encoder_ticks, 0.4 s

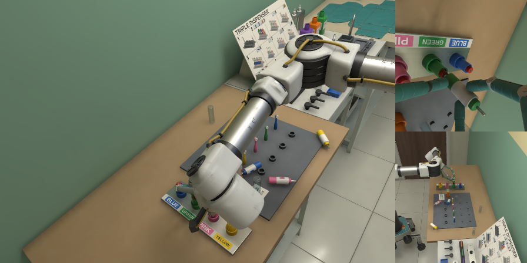R joints 92 26 -99 94 -133 101 -66, 651 -178 965, 50 -54 -68, 46 -50 73, 28, tips 0 -28 199, 15 6 196, -15 6 196. Torso joints 381. Base. Camera 452 269 1610, 25 -70 -67, -96 -24 -11
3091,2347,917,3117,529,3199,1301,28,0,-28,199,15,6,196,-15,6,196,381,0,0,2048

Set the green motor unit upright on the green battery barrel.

3076,2354,917,3105,533,3174,1296,13,0,-27,200,7,5,194,-7,5,194,381,0,0,2048
